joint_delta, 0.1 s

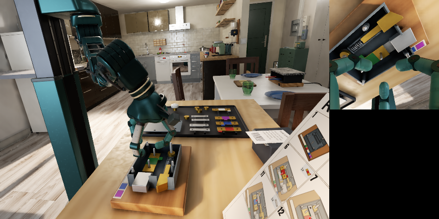R joints 65 63 44 33 -100 111, 367 -502 894, -14 2 -99, -97 -23 13, 46, tips 0 -31 136, 27 15 137, -27 16 136. Torso joints 580. Base. Camera 440 -939 1154, -4 94 -33, 100 1 -7

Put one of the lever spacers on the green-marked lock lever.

R484478568514467524495t500503500i496498500m503498500
